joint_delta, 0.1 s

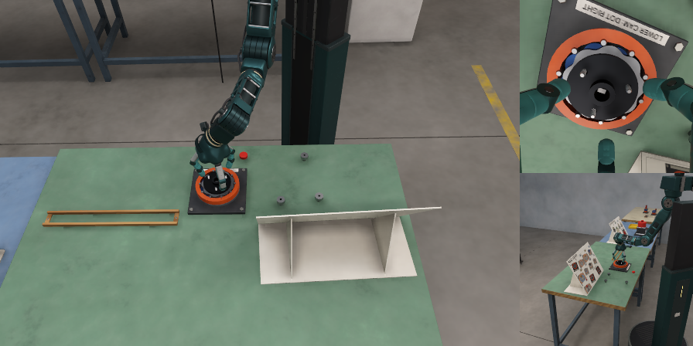R joints -35 20 71 -40 -88 -94, 461 185 891, 0 0 -100, -64 77 0, 79, tips 0 -47 153, 42 24 152, -42 24 152. Torso joints 825. Base. Camera 850 899 1859, -39 -50 -77, -76 64 -4

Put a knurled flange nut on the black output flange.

R434477568500469465481t500512500i490494500m510494500 B500500500
